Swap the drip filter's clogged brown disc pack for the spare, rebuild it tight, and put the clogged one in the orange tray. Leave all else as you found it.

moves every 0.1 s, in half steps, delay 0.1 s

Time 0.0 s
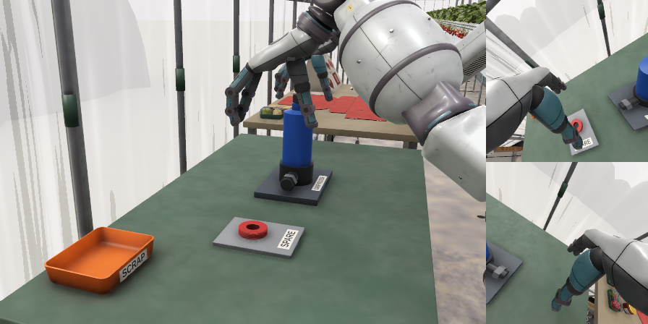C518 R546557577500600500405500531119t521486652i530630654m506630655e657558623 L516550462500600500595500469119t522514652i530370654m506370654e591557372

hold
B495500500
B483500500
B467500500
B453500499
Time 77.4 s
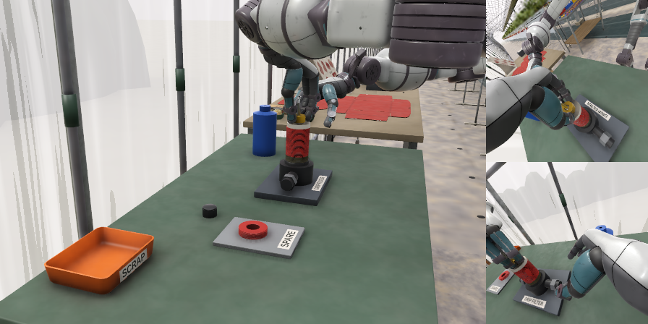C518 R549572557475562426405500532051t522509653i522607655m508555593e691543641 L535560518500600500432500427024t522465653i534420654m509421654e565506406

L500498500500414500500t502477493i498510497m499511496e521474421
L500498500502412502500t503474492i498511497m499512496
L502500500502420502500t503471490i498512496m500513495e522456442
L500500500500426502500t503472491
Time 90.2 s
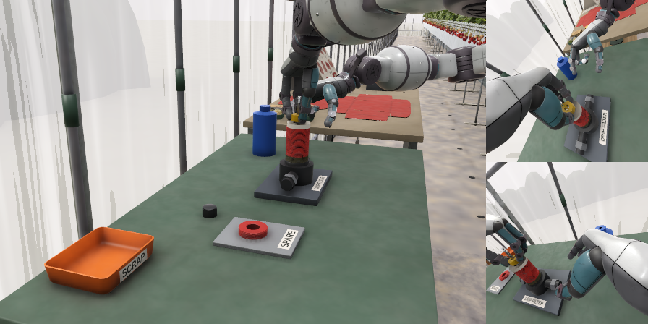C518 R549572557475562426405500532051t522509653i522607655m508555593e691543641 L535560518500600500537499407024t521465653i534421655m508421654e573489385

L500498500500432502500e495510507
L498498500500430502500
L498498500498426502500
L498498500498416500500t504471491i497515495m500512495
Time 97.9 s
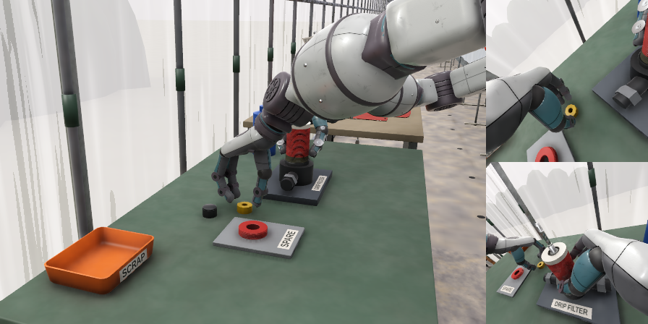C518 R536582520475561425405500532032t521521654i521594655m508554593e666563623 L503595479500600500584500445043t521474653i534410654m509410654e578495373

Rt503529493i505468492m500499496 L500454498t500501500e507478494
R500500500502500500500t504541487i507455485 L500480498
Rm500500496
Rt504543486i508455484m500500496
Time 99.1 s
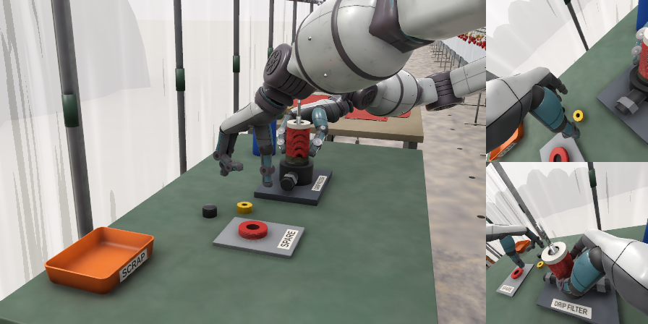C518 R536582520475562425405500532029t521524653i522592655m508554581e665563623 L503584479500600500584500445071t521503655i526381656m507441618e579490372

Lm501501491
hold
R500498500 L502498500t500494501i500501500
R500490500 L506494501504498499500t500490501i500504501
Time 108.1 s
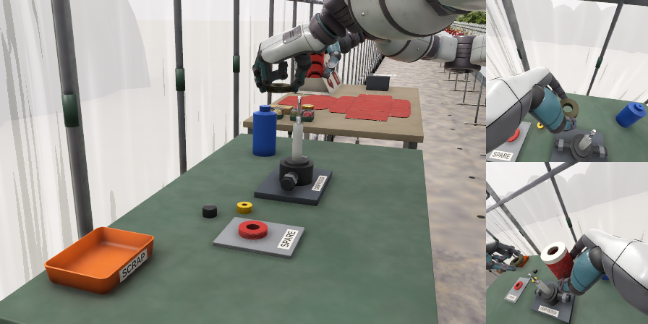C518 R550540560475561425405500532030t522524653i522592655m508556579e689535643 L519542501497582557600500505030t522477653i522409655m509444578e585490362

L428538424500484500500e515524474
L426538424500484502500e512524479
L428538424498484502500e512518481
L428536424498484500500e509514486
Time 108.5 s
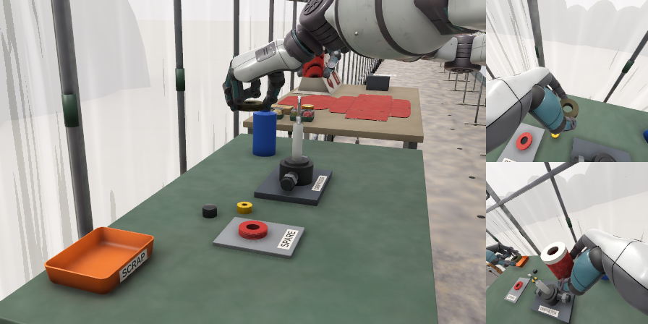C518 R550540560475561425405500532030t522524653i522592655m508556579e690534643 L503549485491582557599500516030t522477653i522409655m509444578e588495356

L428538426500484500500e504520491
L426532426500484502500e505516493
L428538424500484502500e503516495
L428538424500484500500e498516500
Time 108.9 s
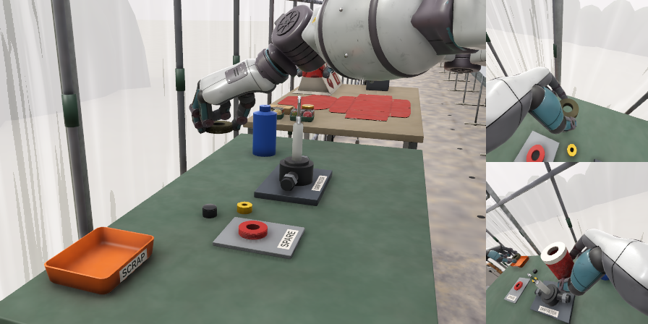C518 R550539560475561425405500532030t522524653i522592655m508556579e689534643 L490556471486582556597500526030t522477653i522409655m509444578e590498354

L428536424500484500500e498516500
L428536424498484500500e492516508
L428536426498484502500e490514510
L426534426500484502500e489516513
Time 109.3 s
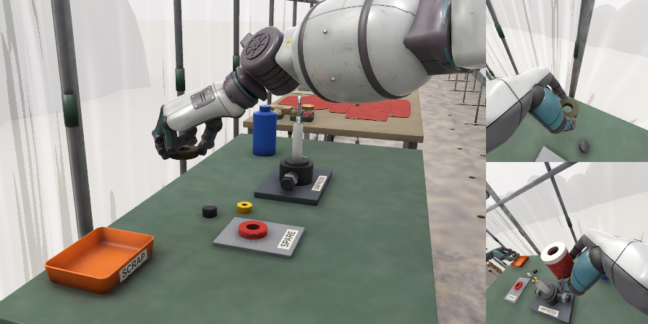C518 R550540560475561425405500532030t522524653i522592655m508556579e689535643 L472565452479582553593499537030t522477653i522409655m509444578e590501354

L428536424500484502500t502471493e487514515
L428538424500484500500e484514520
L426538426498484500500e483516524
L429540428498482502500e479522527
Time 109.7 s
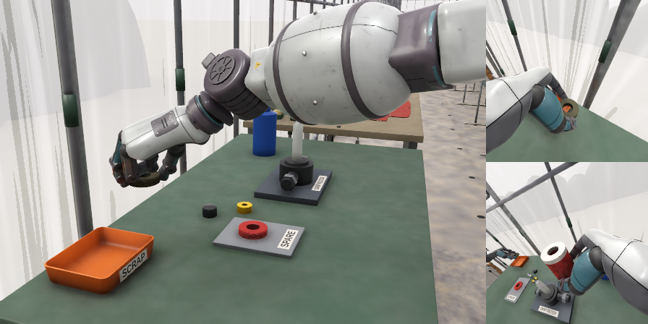C518 R550540560475561425405500532030t522524653i522592655m508556579e689534643 L458571438474582551589500546030t522477653i522409655m509444578e587504357

L434544435498482502500e478522531
L447554446500484500500e477526534
L466548469500488502500e483522526
L489544488498492502500
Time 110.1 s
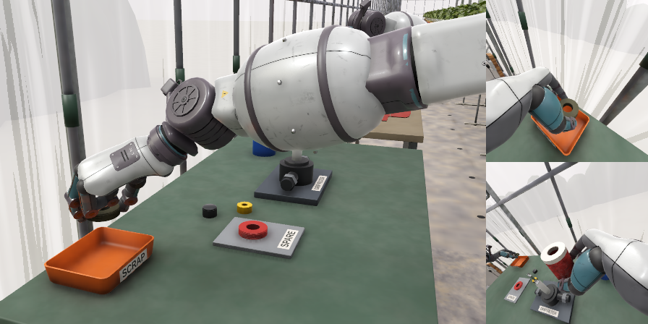C518 R550540560475561425405500532030t522524653i522592655m508556579e689534643 L443581423468582547583500556030t522477653i522409655m509444578e582509364

L498522500
hold
L500498502500498500500
hold
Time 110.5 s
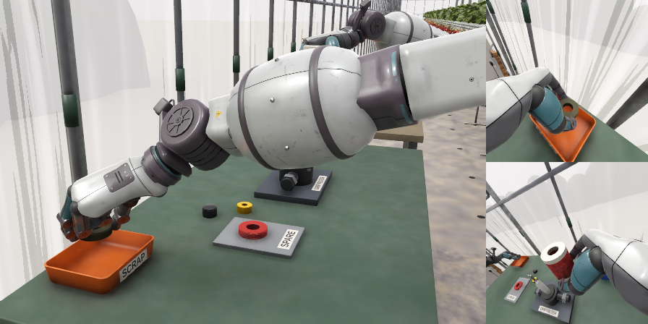C518 R550540560475561425405500532030t522524653i522592655m508556579e689534643 L440588420465582546580500560030t522477653i522409655m509444578e581511366

hold
L508510498
L514522499
L514536499
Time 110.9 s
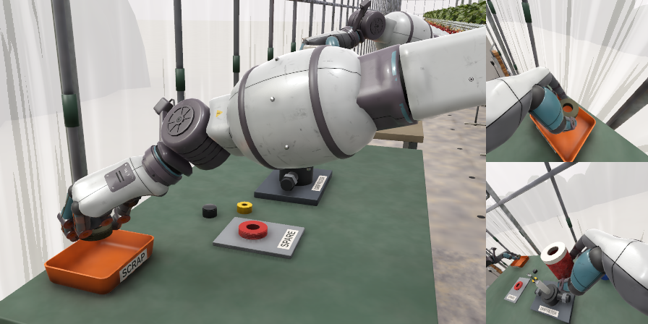C518 R550540560475561425405500532030t522524653i522592655m508556579e689534643 L441588420465582546580500560030t522477653i522409655m509444578e581512365

L508544498
L502542498
L500534500
L500516502
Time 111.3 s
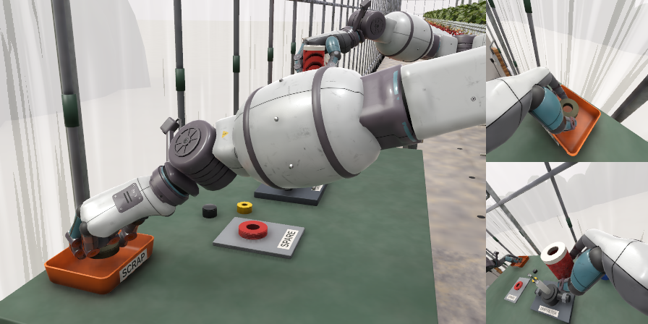C518 R550540560475561425405500532030t522524653i522592655m508556579e689534643 L443597420465582545580500560030t522477653i522409655m509444578e582516365

hold
hold
hold
L500500500
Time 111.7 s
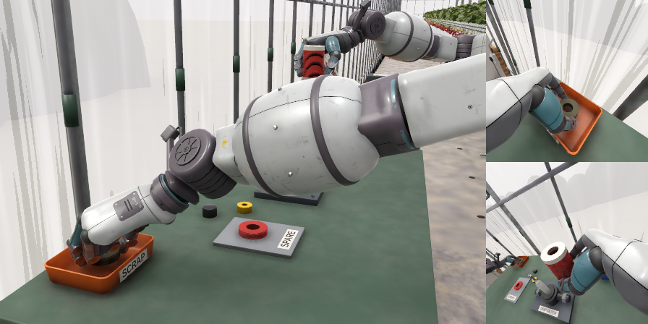C518 R550540560475561425405500532030t522524653i522592655m508556579e689534643 L443599420465582546580500560030t522477653i522409655m509444578e581517366

L500504500
L500508500e493500506
L500510500e495498505
L500508500t501471493
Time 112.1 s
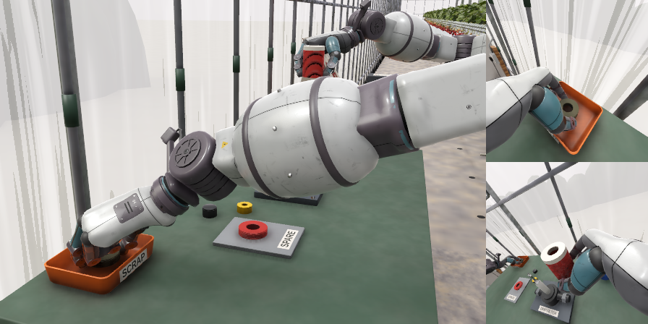C518 R550540560475561425405500532030t522524653i522592655m508556579e689534643 L443600420465582546580500560030t522477653i522409655m509444578e581517366

L500508500
R500500500 L502496498
hold
hold
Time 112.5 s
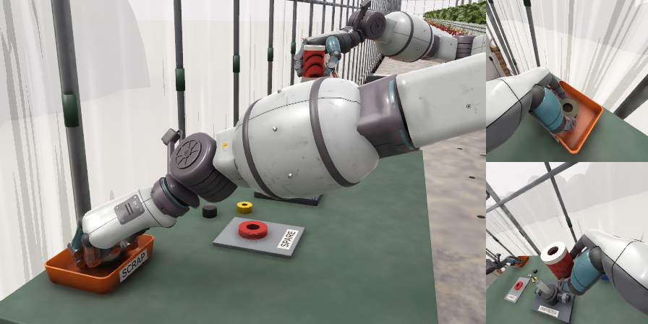C518 R550540560475561425405500532030t522524653i522592655m508556579e689535643 L443600420465582546580500560030t521477653i522409655m509444578e581517366

L498500502
hold
hold
hold
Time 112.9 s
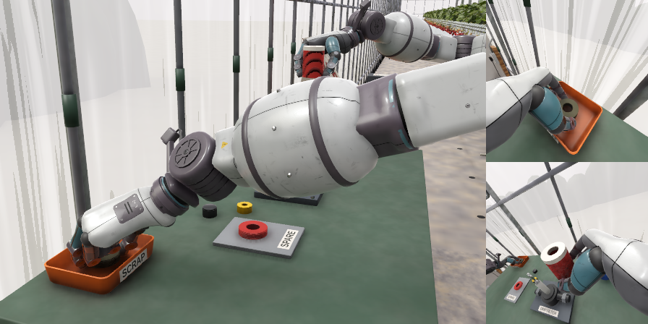C518 R550540560475561425405500532030t522524653i522592655m508556579e689535643 L443600420465582546580500560030t521477653i522409655m509444578e581517366

L500502500t501478495i503522495
Lt500492499i501508499
L500500500t500501500i500499500
L500498500
Li500499500
Lt500501500
Lt500503500i500498500
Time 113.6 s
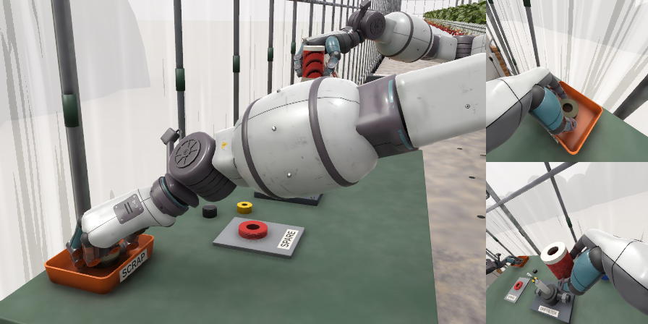C518 R550540560475561425405500532030t522524653i522592655m508556579e689535643 L443600420465582546580500560033t521479653i522407655m509444578e581517366

Lt501506500i500494500m500501504
Lt501506500i500492500m500501507
Lt501503500i500495500m500500507
Lm500500508
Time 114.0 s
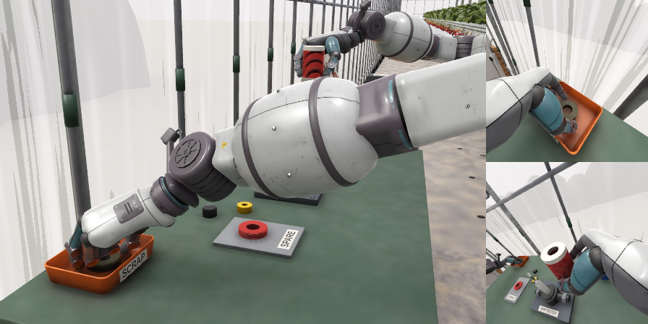C518 R550540560475561425405500532030t522524653i522592655m508556579e689535643 L443600420465582546580500560040t521484653i522401655m509445582e581517366

Lm500500507
Lm500500506
hold
hold
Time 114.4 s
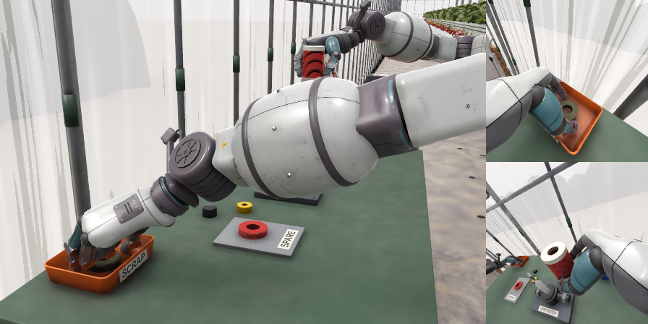C518 R550540560475561425405500532030t522524653i522592655m508556579e689535643 L443600420465582546580500560042t522485653i521399655m509446591e581517366

L500484500m500500501
L502464500t500501500i500499500
L509436502502502502500
L522422507502504502500e519464467
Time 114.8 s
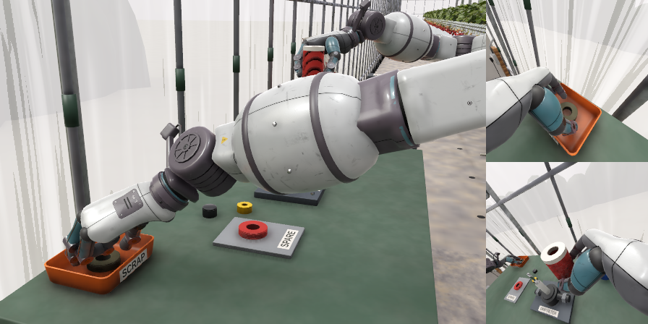C518 R550540560475561425405500532030t522524653i522592655m508556579e689535643 L443597420465582546580500561042t522485653i521399655m509445593e582516365

L553440515504508501500e534470449
L584470528507512503500e545488437
L601494531509514504500e554502431
L604502532511516504500e557506434
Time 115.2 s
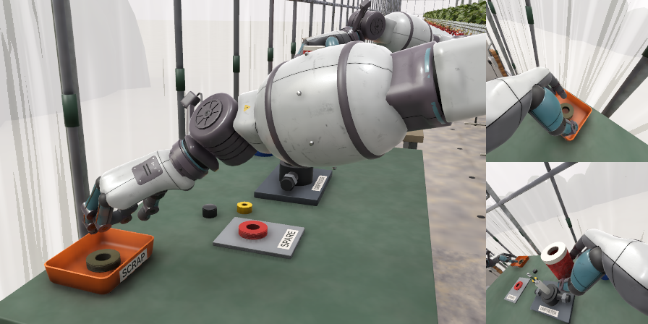C518 R550540561475561425405500532030t522524653i522592655m508556579e689535643 L453585424466580549582500557043t522485653i521399655m509445593e588510355

L604504534511516504500e554508441
L604504534511516504500e555508445
L604506534511518504500e554510449
L602504535511518504500e553510453
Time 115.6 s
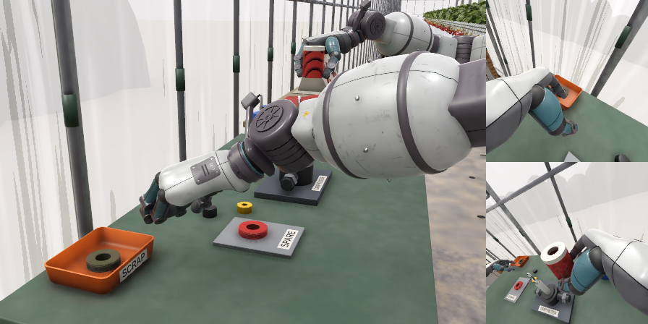C518 R550540560475561425405500532030t522524653i522592655m508556579e689535643 L475585431469575558588500548043t522486653i521399655m509445593e600512342

L604506534511516504500e554510455
L602506535511516504500e550510460
L591526531513518503500e541516470
L573546525513518503500e530520479
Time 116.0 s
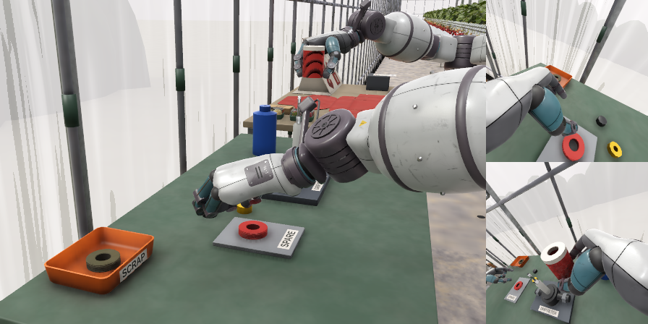C518 R550540560475561425405500532030t522524653i522592655m508556579e689535643 L496585438473570566593500538043t522486653i521399655m509445593e611514333

L544550515511514504500e513520493
L520544506507508503500
L504526501
hold
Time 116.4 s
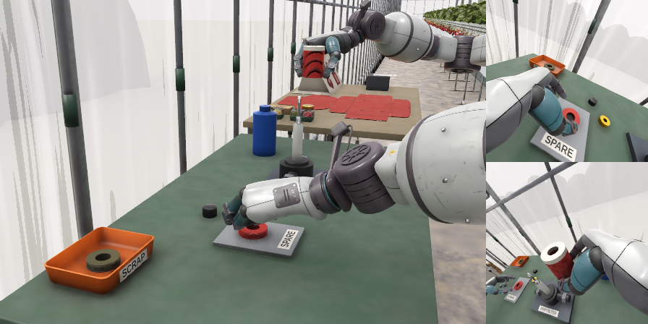C518 R550540560475561425405500532030t522524653i522592655m508556579e689535643 L507593442477564573596501529043t522486653i521399655m509445593e615518330

L500500500500502500500
hold
hold
hold
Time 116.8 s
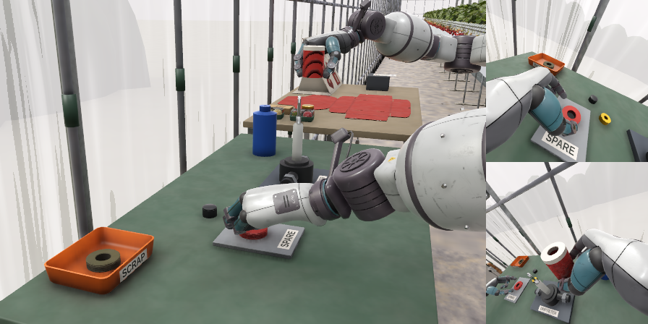C518 R550540560475561425405500532030t522524653i522592655m508556579e689535643 L507595442478564574596500528043t522486653i521399655m509445593e615519331

L499502504
L500504508
L500506510
L500506508
L500506508
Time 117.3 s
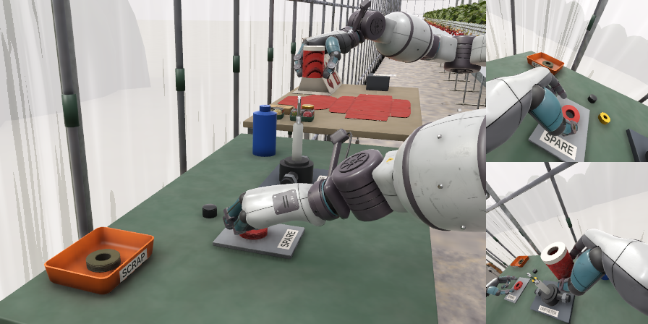C518 R550540560475561425405500532030t522524653i522592655m508556579e689535643 L507595443478564574596500528043t522486653i521399655m509445593e614519331

L500506510
L500506510
L502506510
L502508508500498498500
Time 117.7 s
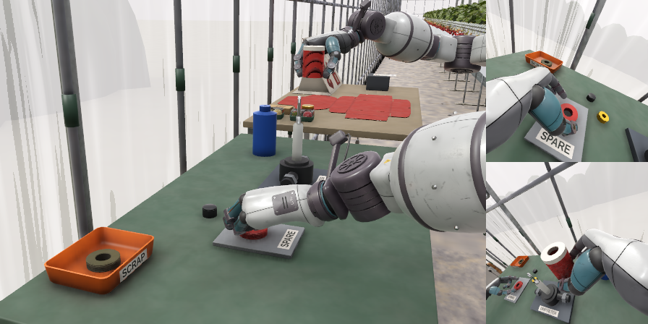C518 R550540560475561425405500532030t522524653i522592655m508556579e689535643 L507597446478564574596500528043t522486653i521399655m509445593e612520332

L501508506
L500510502
L500510500
L500512500
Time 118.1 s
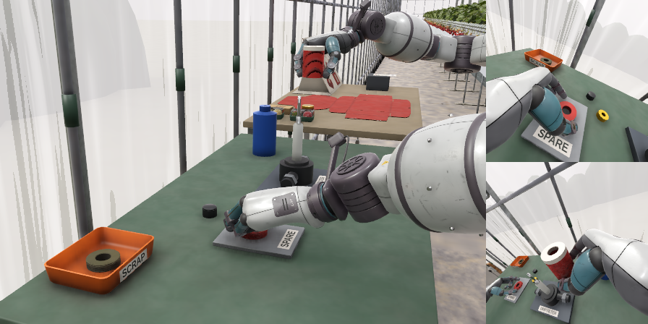C518 R550540560475561425405500532030t522524653i522592655m508556579e689535643 L507598447478564573596500529043t522486653i521399655m509445593e611521333

L500512500
L500512500
L500500500t499500500
hold
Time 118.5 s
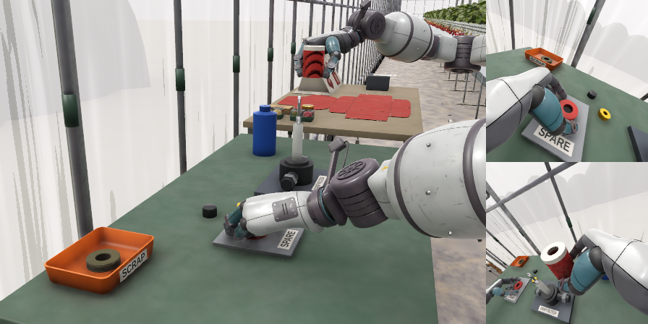C518 R550540560475561425405500532030t522524653i522592655m508556579e689535643 L507600447478564573596500529043t522486653i522399655m509445593e611522334

hold
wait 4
L500498500t499498500i499501500
Lt500495500i500505500
Lt500491500i500508500
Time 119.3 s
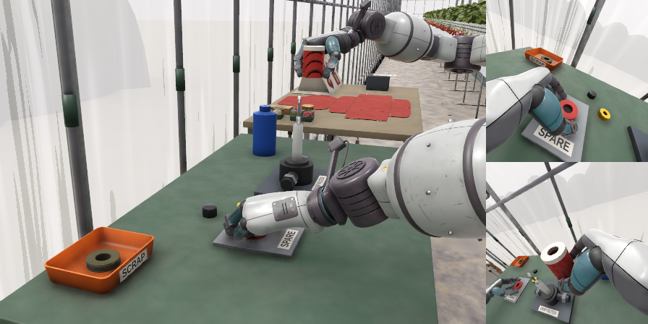C518 R550540560475561425405500532030t522524653i522592655m508556579e689535643 L507600447478564573596500529043t521485653i521399655m509445593e611522334

Lt500489500i501511500
Lt500489500i501511500
Lt500501500i500501500
Lt501492498i501511498m500500498
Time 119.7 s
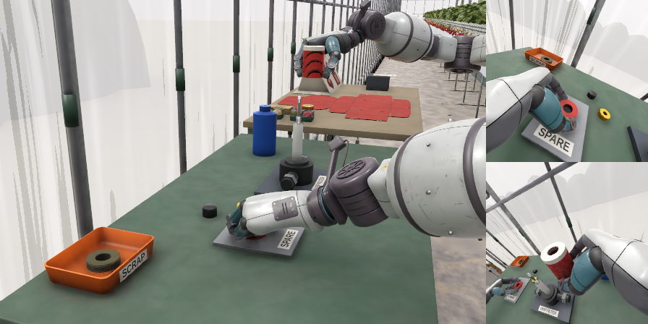C518 R550540560475561425405500532030t522524653i522592655m508556579e689535643 L507600447478564573596500529031t521478654i522406655m509445593e611522333

Lt502481496i503521495m500501496
Lt502472494i504527493
Lm500500496
Lt502471493i504527493m500500496
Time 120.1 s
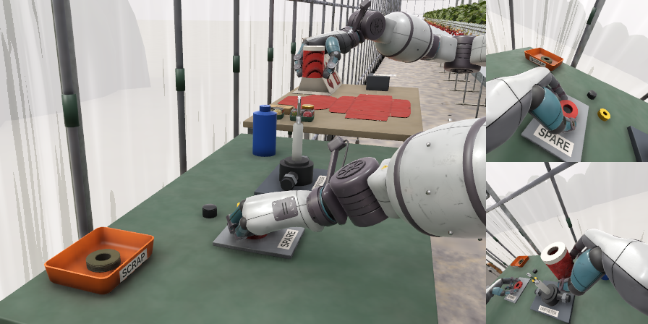C518 R550540560475561425405500532030t522524653i522592655m508556579e689535643 L507600447478564573596500529030t522478653i522409654m509446590e611522333

Lm500500496
Lm500500496
L500498502
L500484502500502500500m500500496
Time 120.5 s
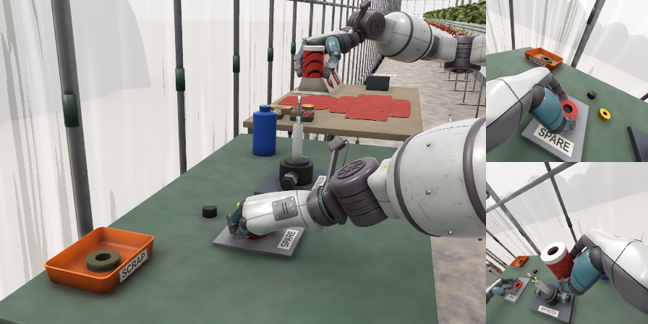C518 R550540560475561425405500532030t522524653i522592655m508556579e689535643 L507600447478564573596500529029t521477653i522408654m509446585e611522333

L501464504500504500500
L505438515500508500500m500500497
L513420532500510500500t503471494m500499498
L522416554500510500500e494468501
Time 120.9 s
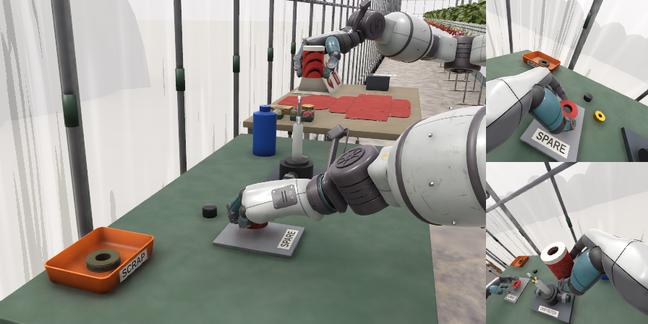C518 R550540560475561425405500532030t522524653i522592655m508556579e689535643 L508593448480564574597500526029t521477653i522408654m509446581e612519333

L528422570500512500500e484470510
L530426577500512500500e477472515
L532430577500512500500
L532428577500512500500
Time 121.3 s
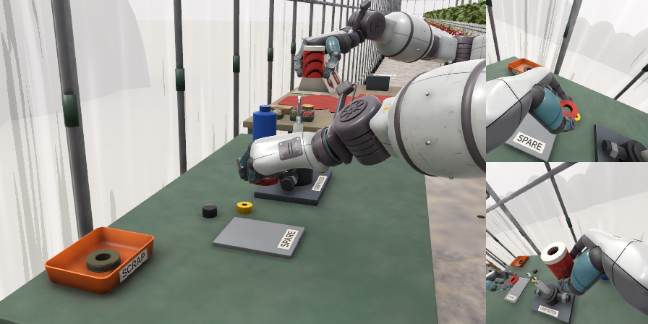C518 R550540560475561425405500532030t522524653i522592655m508556579e689535643 L513576462486564575598500518030t521477653i522409654m509445580e609513334

L530426579500512500500
L530426579500512500500
L530426579500512500500e466470532
L532428577500512500500e466464532
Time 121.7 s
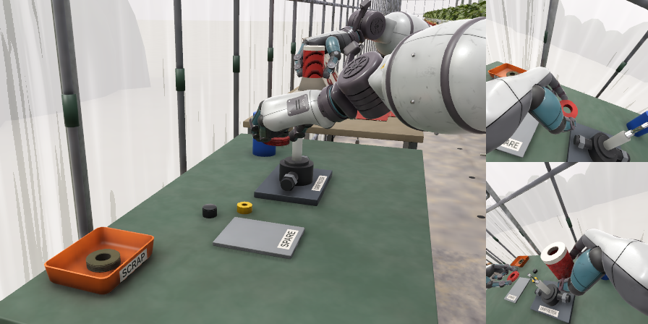C518 R550540560475561425405500532030t522524653i522592655m508556579e689535643 L520560478492564576600500510030t521477653i522409654m509445580e603509339

L532430579502512500500e462464541
L535444584500512500500e458474548
L535448593500512500500e454474551
L537472594500510500500e450480562
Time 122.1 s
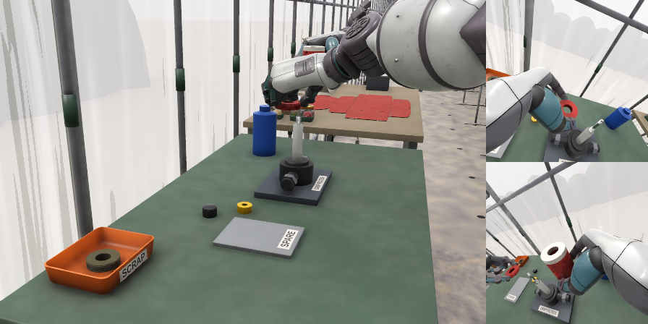C518 R550540560475561425405500532030t522524653i522592655m508556579e689535643 L527546495499564577600501501030t521477653i522409654m509445580e595502347

L535486591502510500500e454486559
L526494570500508500500
L516500546500504500500
L509500521
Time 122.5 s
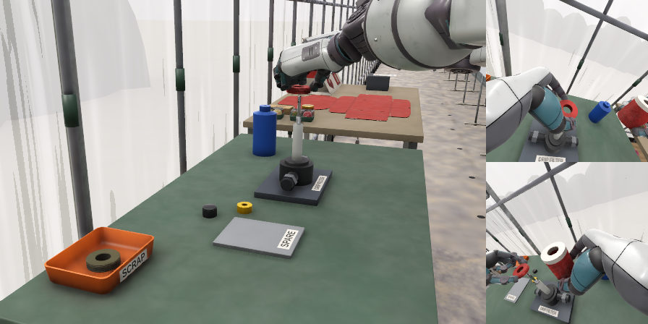C518 R550540561475561425405500532030t522524653i522592655m508556579e689535643 L534542514504564576600500494030t521477653i522409654m509445580e586498360

hold
hold
hold
L500516500
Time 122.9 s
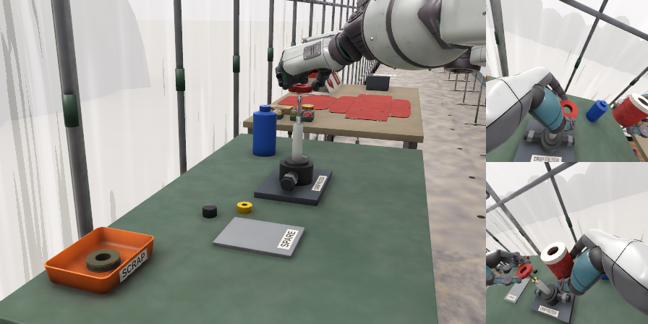C518 R550540560475561425405500532030t522524653i522592655m508556579e689535643 L535542516505564577600500494030t521477653i522409654m509445580e584499362

L500534500
L500554500t504471493m500499499
L500564500e495532505
L500564500e497534503
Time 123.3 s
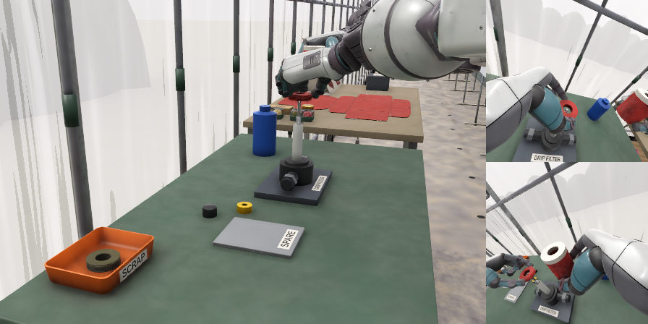C518 R550540560475561425405500532030t522524653i522592655m508556579e689535643 L535548516505564576600500494030t521477653i522409654m509445579e584503362

L500556500e497532505
L500544500e498522500
L500532500
L500528500
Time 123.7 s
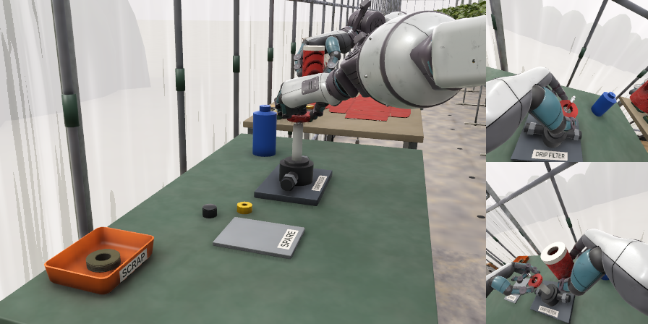C518 R550540560475561425405500532030t522524653i522592655m508556579e689535643 L535560516505564577600500494030t522477653i522408654m509444579e583509363

L502530500
L500538500
L500548500
Rt502543486 L500552500e499530504
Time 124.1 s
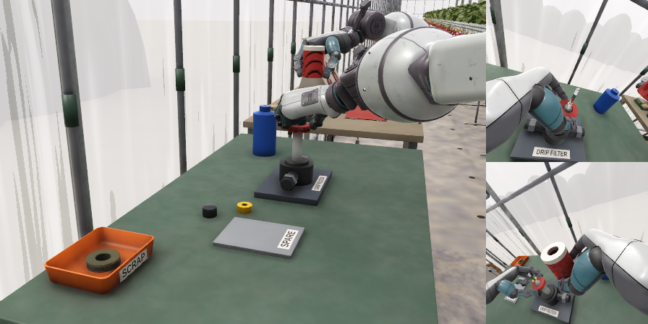C518 R550540560475561425405500532030t522524653i522592655m508556579e689535643 L535567516505564577600500494030t522477653i522408654m509444579e583513363

L500554500e499528504
L500552500e499532506
L500548500e499530506
L500536500
